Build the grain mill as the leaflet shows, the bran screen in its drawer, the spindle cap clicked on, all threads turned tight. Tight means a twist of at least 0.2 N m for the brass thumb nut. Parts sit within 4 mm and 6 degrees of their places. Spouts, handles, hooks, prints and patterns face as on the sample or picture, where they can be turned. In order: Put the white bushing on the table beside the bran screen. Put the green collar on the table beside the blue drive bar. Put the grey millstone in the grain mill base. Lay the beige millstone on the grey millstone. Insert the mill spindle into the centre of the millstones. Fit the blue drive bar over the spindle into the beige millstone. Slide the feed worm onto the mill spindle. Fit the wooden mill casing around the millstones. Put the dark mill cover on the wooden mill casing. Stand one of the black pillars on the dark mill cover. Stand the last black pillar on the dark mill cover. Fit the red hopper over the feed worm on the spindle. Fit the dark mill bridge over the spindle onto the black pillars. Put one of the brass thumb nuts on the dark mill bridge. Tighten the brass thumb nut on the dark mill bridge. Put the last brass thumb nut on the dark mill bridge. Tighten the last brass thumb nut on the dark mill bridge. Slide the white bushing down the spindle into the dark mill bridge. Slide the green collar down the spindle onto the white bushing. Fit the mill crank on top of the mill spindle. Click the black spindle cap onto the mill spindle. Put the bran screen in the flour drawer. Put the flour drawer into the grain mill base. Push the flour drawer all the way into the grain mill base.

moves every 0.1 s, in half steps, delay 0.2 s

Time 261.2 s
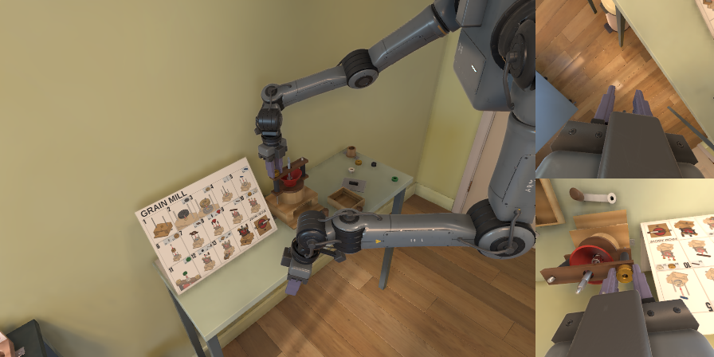C536 R494675496500600500416500446028e568591509 L503686385474597505518500598034e606623367

R499500498500608500500e522530481
R499500498500608500500
R499500498500608500500
R499500498500608500500
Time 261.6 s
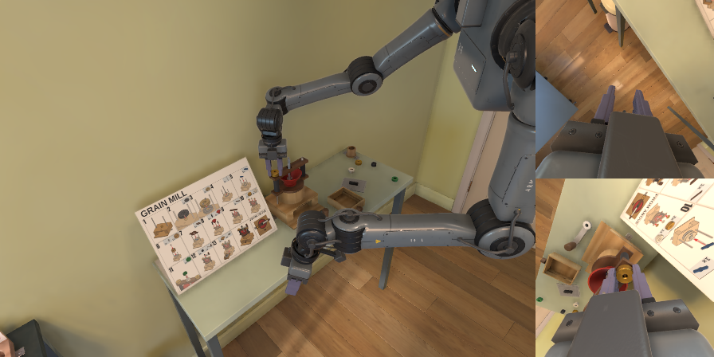C536 R495675496500600500404500527028e572597505 L503686385475597505518500598034e606623367

R499500498500608500500
R497500499500610500500
R497500499500610500500
R497500499500608500500
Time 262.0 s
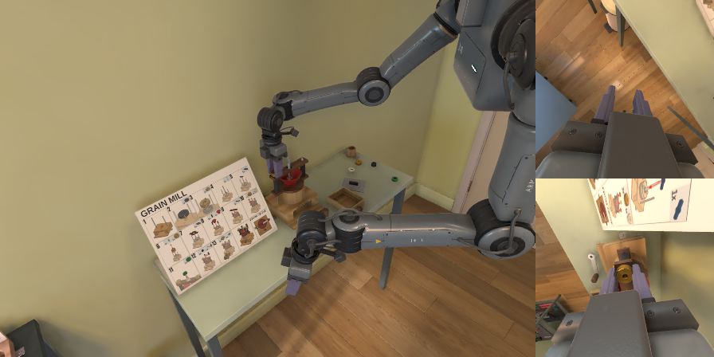C536 R495675496500600500455500589028e578603499 L503686385475597505518500598034e606623367

R497500499500608500500
R497500499500608500500
R497500499500608500500
R497500499500608500500
